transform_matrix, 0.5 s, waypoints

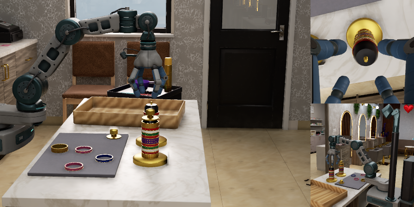R 669 31 1093, 1 0 -100, 78 63 0, 69, tips 0 -44 157, 44 0 157, 0 44 157, -44 0 157. Base. Camera 983 -1840 1494, -15 96 -23, 99 15 0
matrix: -0.627 0.779 0.005 0.669 0.779 0.627 0.000 0.031 -0.003 0.004 -1.000 1.093; gripper: 0.069; thumb: 0.000 -0.044 0.157; index: 0.044 0.000 0.157; middle: 0.000 0.044 0.157; ring: -0.044 0.000 0.157
base: 0.000 0.000 0.000

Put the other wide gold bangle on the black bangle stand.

matrix: -0.627 0.779 0.002 0.523 0.779 0.627 0.000 -0.054 -0.002 0.002 -1.000 1.046; middle: 0.000 0.045 0.157; ring: -0.045 0.000 0.157
